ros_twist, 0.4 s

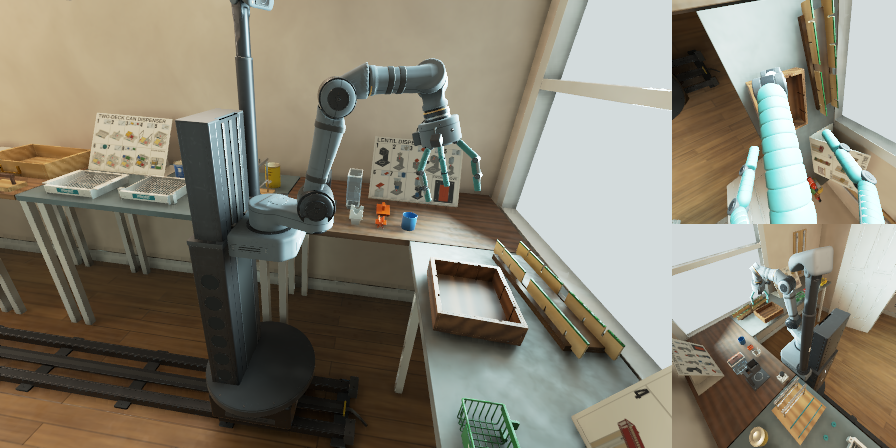R 580 -26 277, 35 -12 -93, 84 47 26, 128. Base. Camera 345 -876 580, -8 89 -46, 99 12 6

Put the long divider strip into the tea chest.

twist: {linear: {x: 0.000, y: 0.000, z: 0.000}, angular: {x: 0.00, y: 0.00, z: 0.00}}
gripper: {position: 0.128}
cmd_vel: {linear: {x: 0.208, y: -0.005}, angular: {z: 0.003}}
